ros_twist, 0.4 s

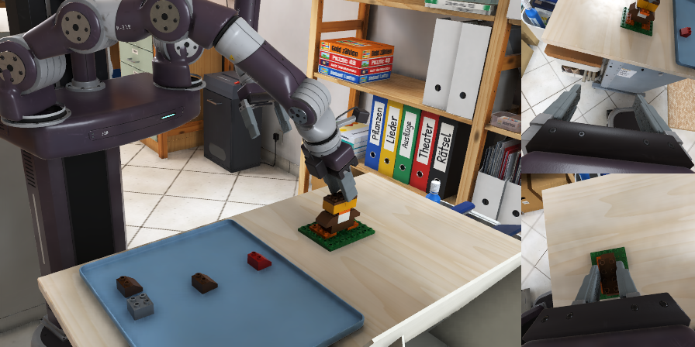R 568 159 96, 12 47 -87, 97 -24 1, 31. L 261 312 108, 60 -18 -78, -21 -97 6, 94. Base. Camera 1020 -665 537, -57 71 -41, 77 64 4

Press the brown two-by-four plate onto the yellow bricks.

right_twist: {linear: {x: 0.001, y: 0.001, z: 0.000}, angular: {x: 0.00, y: 0.00, z: 0.00}}
right_gripper: {position: 0.045}
left_twist: {linear: {x: 0.000, y: 0.000, z: 0.000}, angular: {x: 0.00, y: 0.00, z: 0.00}}
left_gripper: {position: 0.094}
cmd_vel: {linear: {x: 0.000, y: 0.000}, angular: {z: 0.000}}
